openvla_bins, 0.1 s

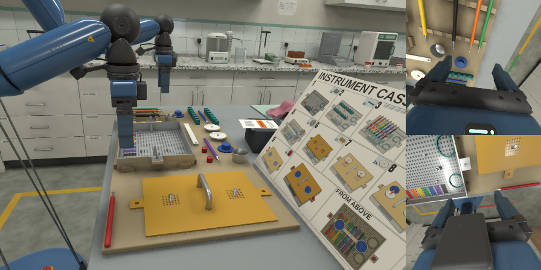R -171 -5 606, -6 92 38, 26 38 -89, 94. L -154 -188 1059, -6 92 38, -26 -38 89, 94. Base. Camera 355, 6 -92 -38

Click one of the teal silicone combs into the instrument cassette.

128 128 128 128 128 128 255 128 128 128 128 128 128 255 138 122 127
